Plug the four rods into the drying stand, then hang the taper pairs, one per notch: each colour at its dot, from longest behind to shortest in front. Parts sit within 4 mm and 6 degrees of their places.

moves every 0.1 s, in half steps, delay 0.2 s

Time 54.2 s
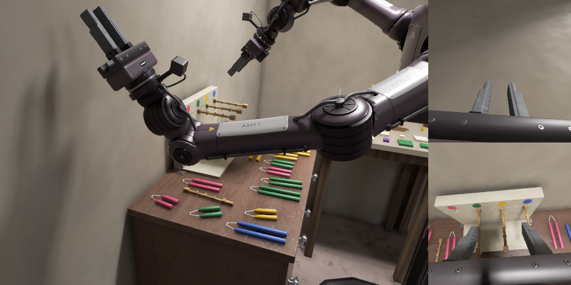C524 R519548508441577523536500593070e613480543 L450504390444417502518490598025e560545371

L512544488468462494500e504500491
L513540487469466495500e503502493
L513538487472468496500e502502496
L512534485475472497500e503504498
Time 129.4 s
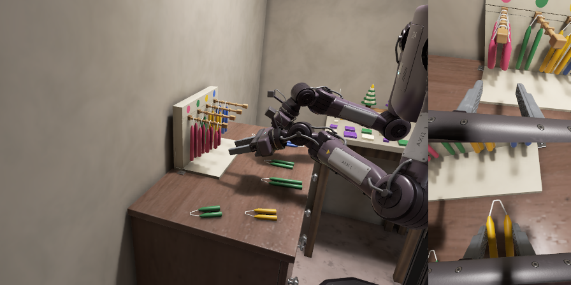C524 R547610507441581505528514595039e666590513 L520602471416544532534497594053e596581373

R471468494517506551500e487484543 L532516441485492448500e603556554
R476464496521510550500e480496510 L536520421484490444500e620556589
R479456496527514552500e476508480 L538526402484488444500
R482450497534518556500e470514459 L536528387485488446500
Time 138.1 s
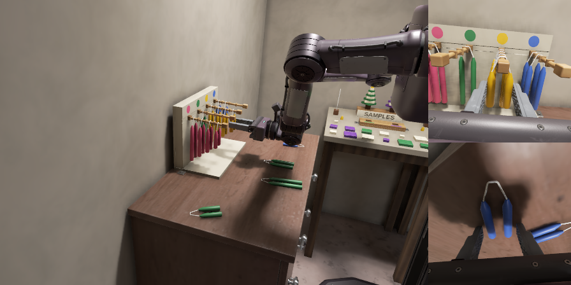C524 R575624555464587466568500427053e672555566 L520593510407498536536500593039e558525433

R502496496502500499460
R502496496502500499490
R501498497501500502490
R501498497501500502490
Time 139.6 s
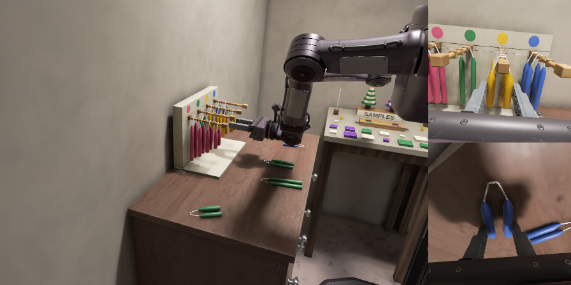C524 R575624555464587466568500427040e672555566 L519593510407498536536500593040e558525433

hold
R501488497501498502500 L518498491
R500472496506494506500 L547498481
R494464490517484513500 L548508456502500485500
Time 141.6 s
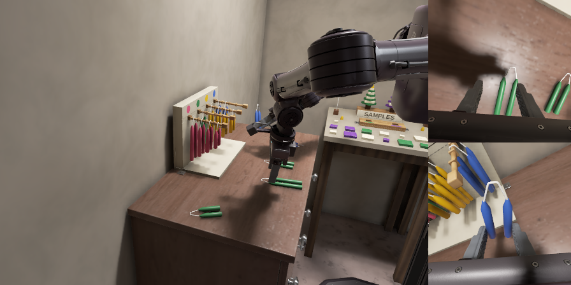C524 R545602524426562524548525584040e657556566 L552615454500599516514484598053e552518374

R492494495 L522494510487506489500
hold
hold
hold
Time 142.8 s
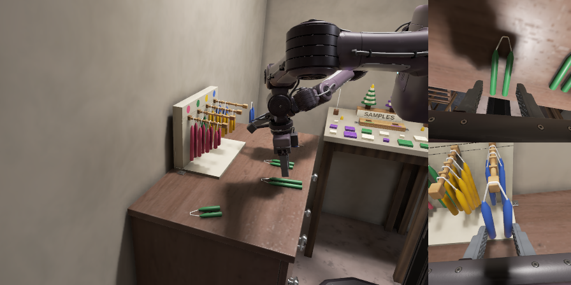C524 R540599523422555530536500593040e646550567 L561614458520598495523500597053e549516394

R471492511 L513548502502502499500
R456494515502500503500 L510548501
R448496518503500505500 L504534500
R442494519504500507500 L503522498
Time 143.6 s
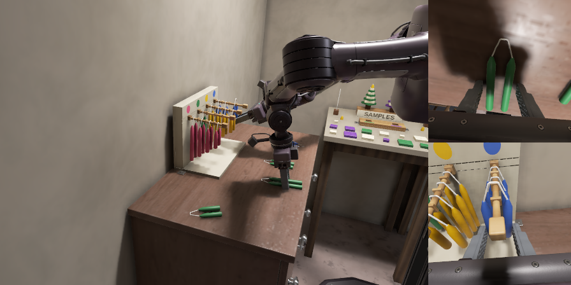C524 R523598529419549532536500593040e640551564 L563625458521598495524500597053e549523396

R499518498
R501510497
R502502499
hold
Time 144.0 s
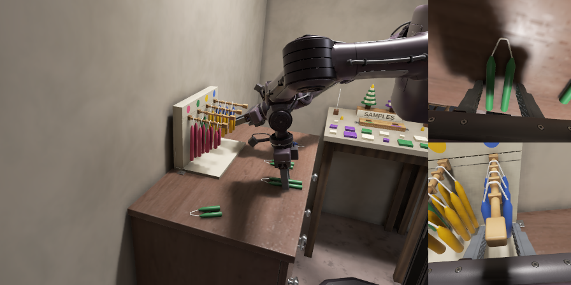C524 R521602529419549532536500593040e638552562 L563625458521598495524500597053e549523396

L502498499500500500460
L502498499500500500460
L502500499500500500460
hold
L502500499500500500460
hold
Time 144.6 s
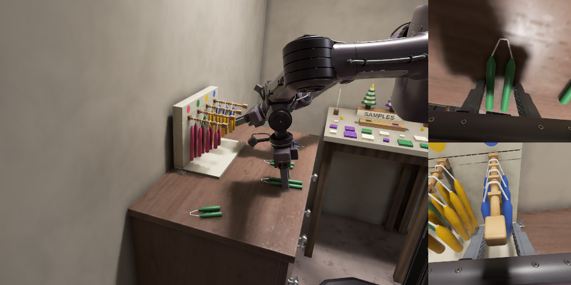C524 R521602529419549532536500593040e637552562 L563625458521598495524500597040e549523396

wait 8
R501498497500500500514
hold
R503498498
hold
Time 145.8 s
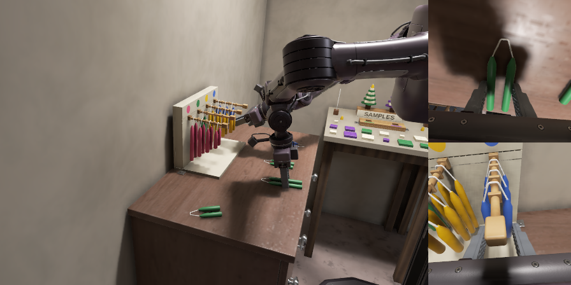C524 R521602529419549531536500593040e637552562 L563625458521598495524500597039e549523396

R502498499
hold
hold
hold
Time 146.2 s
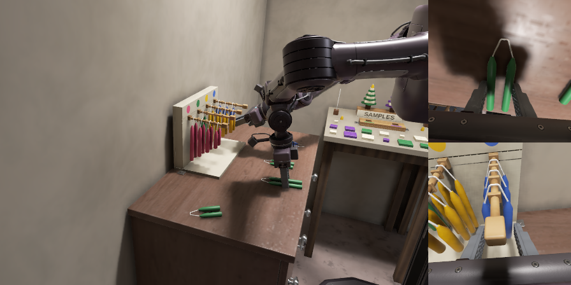C524 R521602529419549532536500593052e637552562 L563625458521598495524500597039e549523396

R517498494 L500488500502500503500
R544500485499500498500 L494470501504500507500
R574504487498498492500 L478458511516502518500
R596510500493498485500 L458458523533504534500
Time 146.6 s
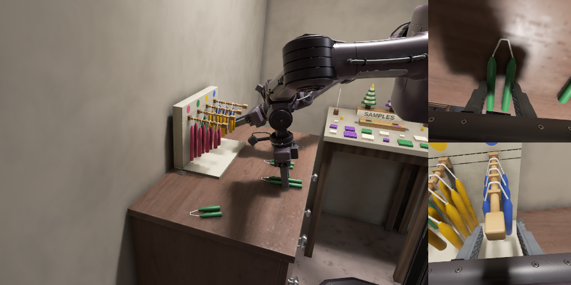C524 R523602528419549531536500593054e638552563 L562624458519598496524499597039e549522396

R608514511490498480500 L440456537542504549500
R612518518491496477500 L431452544544504557500e510484440
R611520524490496476500 L430452550543504563500e509492453
R611520524491496473500 L434456552535502565500e504504479
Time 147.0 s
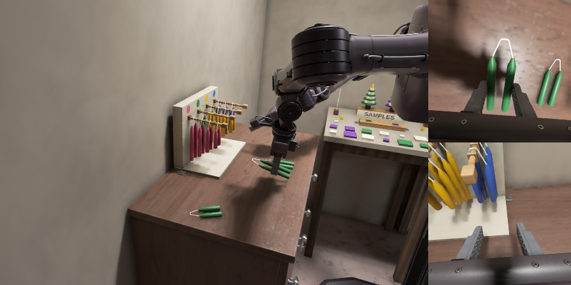C524 R544604529425560527534501594054e652550568 L552614465491598520529483594039e550518385

R612522523492496472500 L436456553527498568500e498510508
R612524523491496470500 L441460553519496570500e491510538
R603528519491496470500 L448464548513490572500e487508571
R584530514494496471500 L453466545507486573500e489502608
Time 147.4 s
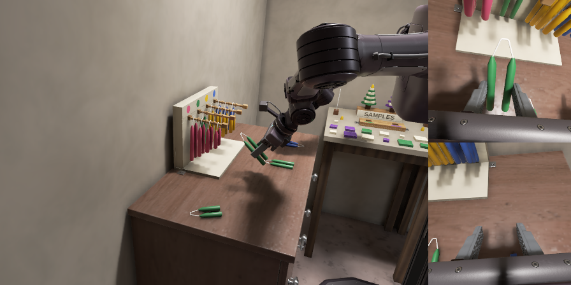C524 R565608533435573521532501595054e669541573 L539605475453579540539478589039e551517380

R556524508495498477500 L458472539501486567500e497498626
R525512503 L468478531500488558500
L480484521502492541500
L494492506503496520500
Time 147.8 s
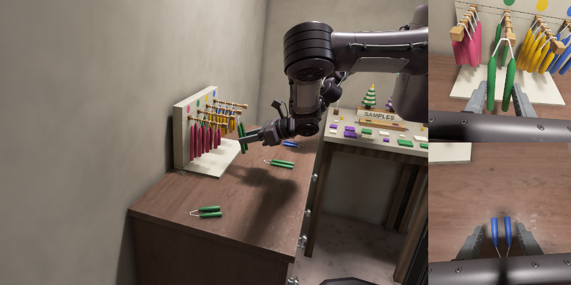C524 R583614536450585515529500596054e676534574 L528598485417542538539494592039e549518400

L501498497
L502500496500500500500
hold
R502500499
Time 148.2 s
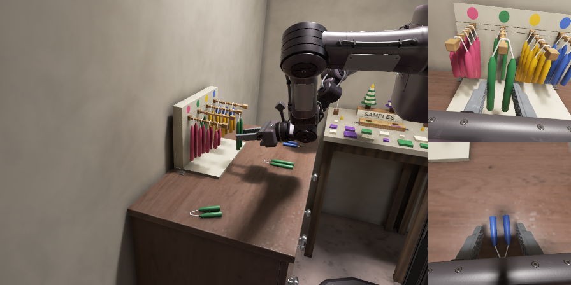C524 R584614536451586515529500596054e676534574 L525597488410525535536500593039e550518411

R502514499 L494498501
R502540499 L480494505
R501550497 L465492512
R501540497 L452492518499500503500
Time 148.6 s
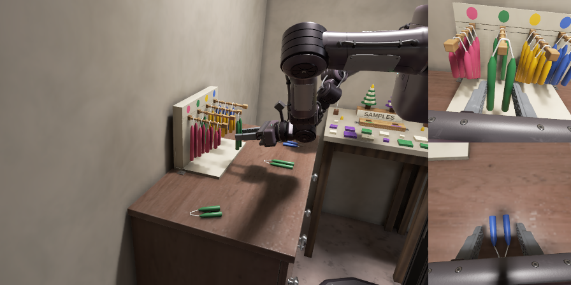C524 R584617537451586515529500596054e676535574 L524596488410525535536500593039e550518411

R502522499500500500460 L444494520501500506500
R502508499500500500460 L443496518503500505500
R502500496500500500460 L444496520502500503500
R502498496 L444494520502500503500
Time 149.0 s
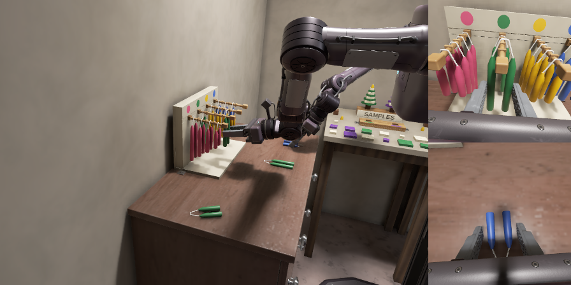C524 R584624537452586515529500596054e676538574 L513596493409523535536500593039e550516414

R501498497500500500460 L456498515
R502498499500500500460 L475506508
L489514502
L497518499
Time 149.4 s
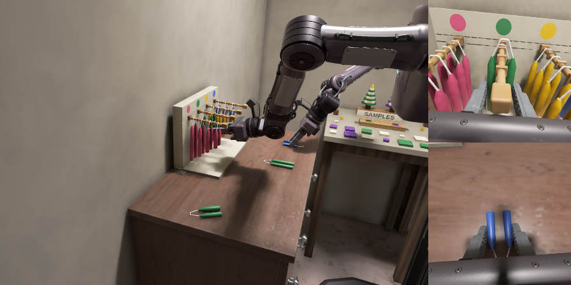C524 R584624537452586515529500596039e676538573 L502596497409520535536500593039e552515418

L499516498
hold
hold
hold
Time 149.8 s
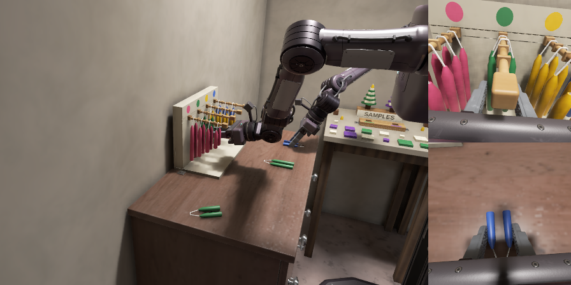C524 R584624537452586515529500596039e676538574 L500599497409520535536500593039e552518421

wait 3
L502498496
L501498495
L501496495
hold
hold
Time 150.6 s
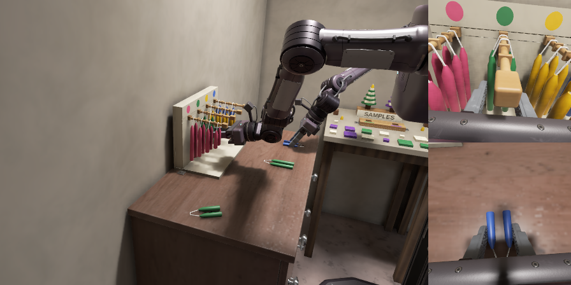C524 R584624537452586515529500596039e676538574 L500599497409521535536500593039e552518421

hold
L502500496500500500514
hold
hold
hold
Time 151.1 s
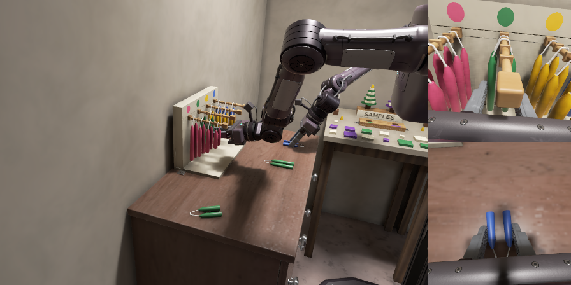C524 R584624537452586515529500596039e676538574 L501599497409521535536500593039e552517420

hold
hold
R501488497498502501500 L516498492
R500470496495508503500 L547498481
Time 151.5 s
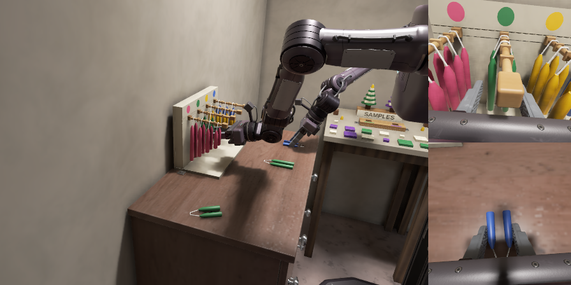C524 R584624537452586515529500596039e676538574 L501599497409521535536500593053e552517420

R494458494487524510500 L571500466500500496500
R485458491476544519500 L581502453500500484500
R474460485467558527500 L563508434500500465500
R467460485460566531500 L526514416501498443500
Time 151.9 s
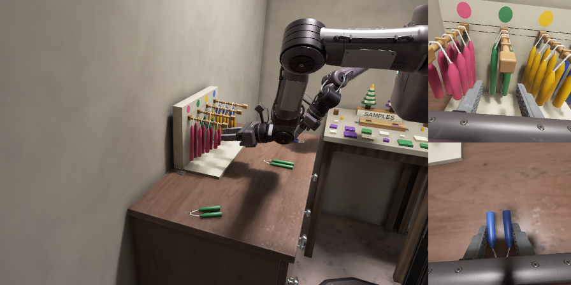C524 R583618536449585515542509591039e676536574 L512599492409524535536499593053e551517417

R459458483456566532500 L498516405501496433500
R458460481454566533500 L484516397499494433500
R457464484452564532500 L483514396498492436500
R460466485448562534500 L484514397495490438500
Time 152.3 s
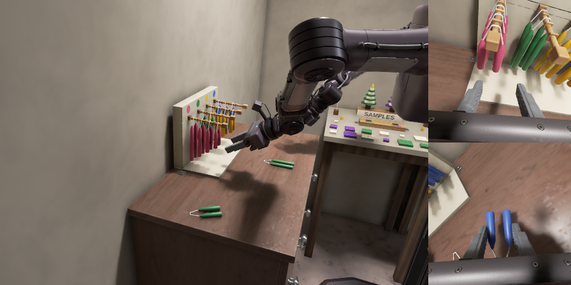C524 R575609533438577518572545553039e677538573 L517602474426558534531485594053e549516390

R460466485447562532500 L482514398493490439500e523478439
R457468484445560533500 L481514397490488438500
R456470485444558532500 L482514394489484439500
R456470485443556530500 L483514391484482439500
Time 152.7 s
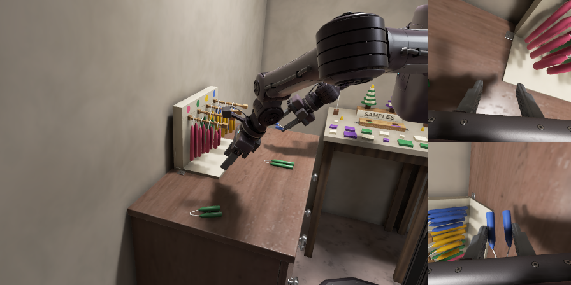C524 R565602530430568521568573493039e675544571 L513606452458587527515478596053e555513368

R456472482442554531500 L484514393482484440500
R457476484442554531500 L485516399481484442500
R458476486440554532500 L489520413480482449500
R458478486439552530500 L494520440483484461500
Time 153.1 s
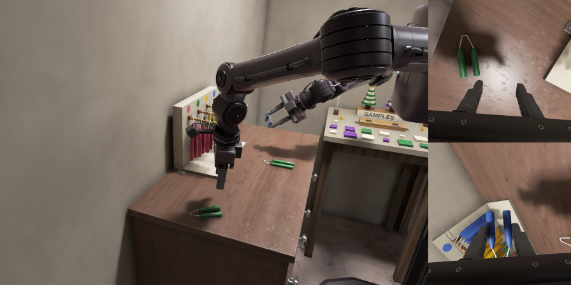C524 R555596526424561524536569437039e671555567 L509609429498599513495487599053e556511366

R458480488439552530500 L498516466488490477500
R459482490437552531500 L502506487495496491500
R464484491443546530500
R471488494453536526500
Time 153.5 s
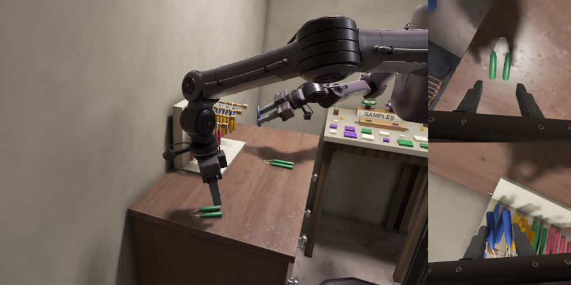C524 R545592523421555528490534406039e664566558 L507613418523597504483499599053e551514380

R480492498469524519500
R491498501486512508500
hold
L503498501
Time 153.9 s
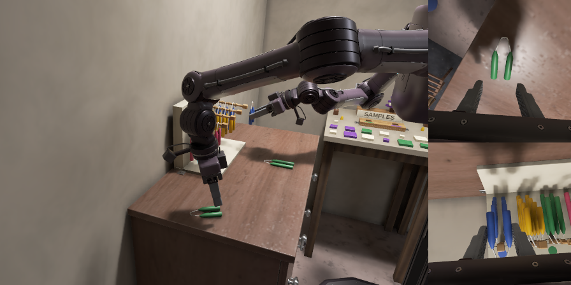C524 R539590522420551531464501407039e658574550 L507613417523597504483500599053e551514380

R504498500
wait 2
R504498500 L505498501
hold
L504496502
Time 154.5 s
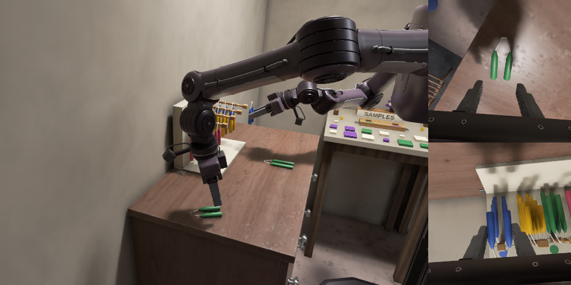C524 R539590522420551531464500407039e658574550 L507613417522597504483500599053e551514380

hold
hold
R489498505e496504493
R474498511e490508487
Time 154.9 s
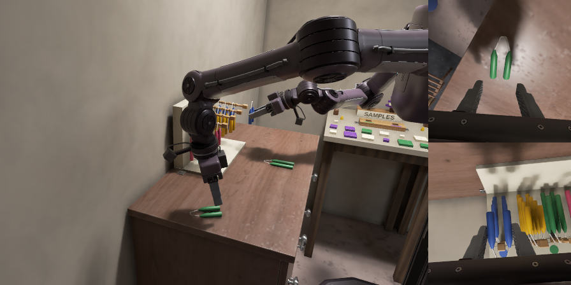C524 R539590522420551531464500407039e658574550 L507613418522597504483500599053e551514380

R460496515499500503500e482512483
R456498515500500504500
R468502513
R484508508
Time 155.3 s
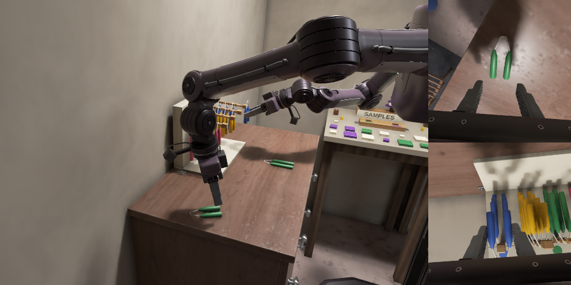C524 R533590525420551531464500407039e656575548 L507613418522597504483500599053e551514380

R495516503 L504498500
R501518502
R503512501
hold
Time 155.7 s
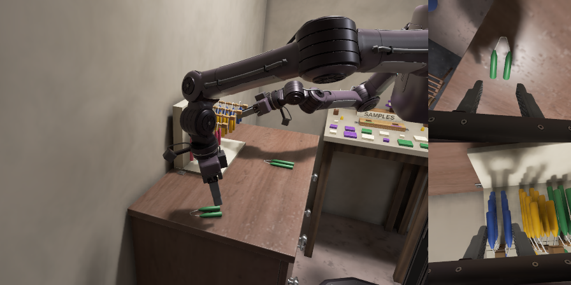C524 R528592527419549531464500407039e653576546 L507613418522597504483500599053e551514380

hold
R503498501
R503498501501500502514
hold
hold
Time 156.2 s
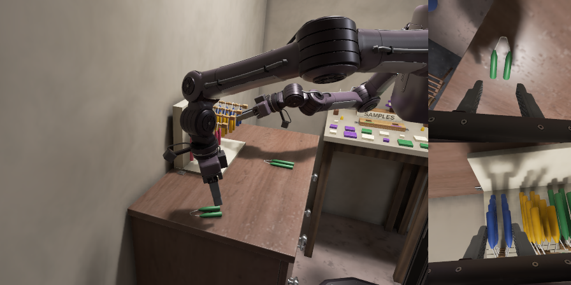C524 R528594527419549531464500407039e654576546 L507613418522597504483500599053e551514380

hold
hold
hold
R508498498
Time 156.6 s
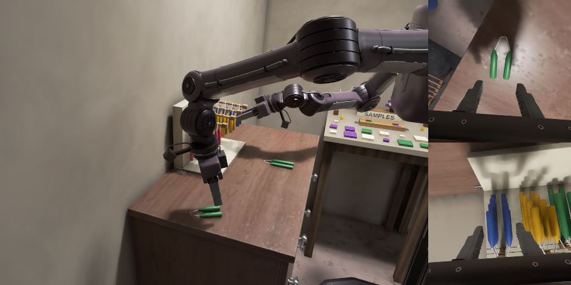C524 R528594527419549532464500407053e654576546 L507613418522597504483500599053e551514380

R535498488
R565498476502498499500
R582498469513492494500
R584500465526486489500
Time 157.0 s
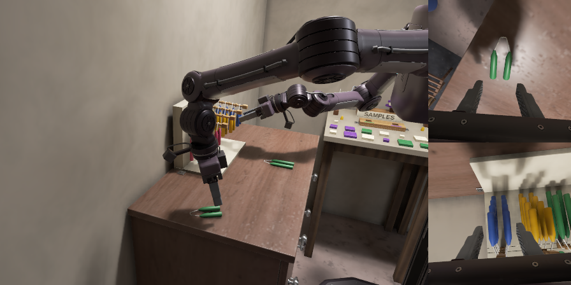C524 R533594525419549532464501407053e655576547 L507613418523597504483500599053e551514380

R566504469545476477500
R544508476561466465500
R530510477564458456500e446460526
R528512476561456451500
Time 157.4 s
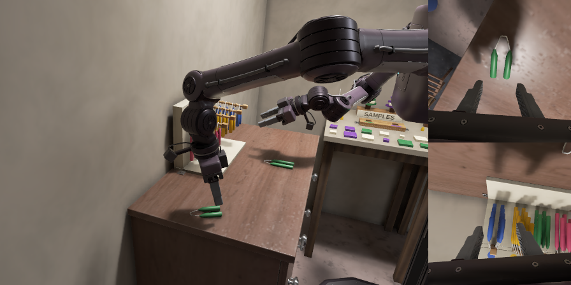C524 R548594518420551532480528406053e657570554 L507613418522597504483500599053e551514380

R525512475558454448500
R525512475554452446500
R525512473549448446500
R523516472545446447500
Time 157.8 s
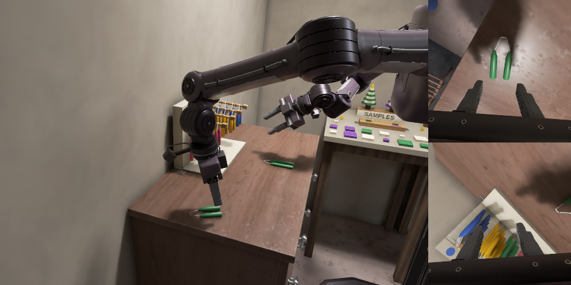C524 R553597514429563533521563425053e648562559 L507613418523597504483500599053e551514380

R520518471540442447500e517566436
R518518472536438448500e512564427
R517520473530436449500e512560420
R515520474525434449500e507554416
